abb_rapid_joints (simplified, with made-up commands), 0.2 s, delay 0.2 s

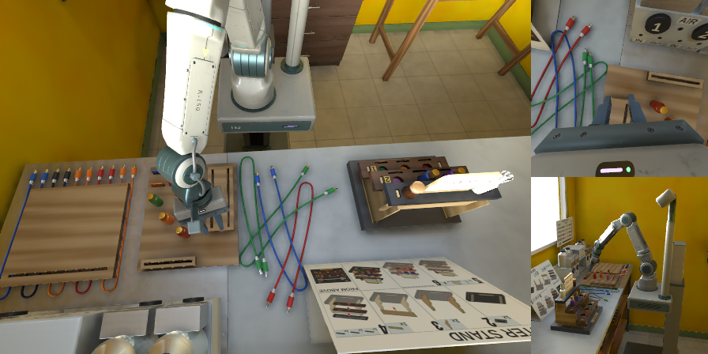R joints 8 21 -11 116 -149 -30 121, 552 -106 132, 32 9 -94, 28 -96 0, 30. Torso joints 501. Base. Camera 679 20 740, -40 2 -92, 3 100 1
MoveAbsJ [7.6,21.1,-11.2,116.1,-149.1,-30.0,120.9], v10, fine, tool0;
g_MoveTo 29.6;
Set_torso [501.4];
Set_base [0.0,0.0,0.0];

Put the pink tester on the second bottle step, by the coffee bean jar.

MoveAbsJ [7.7,21.1,-11.4,116.1,-149.0,-30.1,120.9], v400, fine, tool0;
Set_base [-61.6,5.3,-10.1];
